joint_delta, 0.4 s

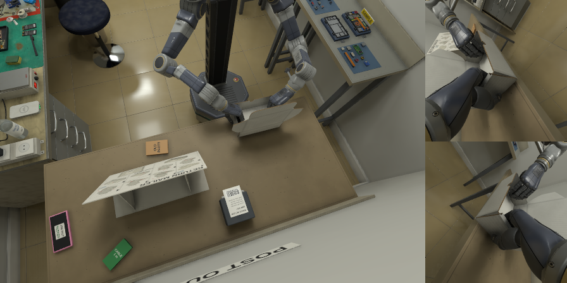R joints 44 61 -69 79 82 -67 -75, 581 -153 22, 41 -2 -91, 0 100 -2, 4, tips 15 44 123, 21 63 124, 4 63 124, -12 62 120, -27 64 109. L joints 26 50 -48 78 62 -77 -72, 584 78 23, 40 1 -92, 2 100 2, 4, tips 16 -43 122, 20 -61 123, 4 -62 123, -13 -62 120, -28 -64 109. Torso joints 528. Base. Camera 986 -416 983, -33 13 -94, 29 96 3

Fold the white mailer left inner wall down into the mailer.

R387553546299553504396496t502526486i500488496m501494498r500496499l500499500 L426575533327531545438496t504474487i500512496m501509497r500503499l500502500 T502 B500500500
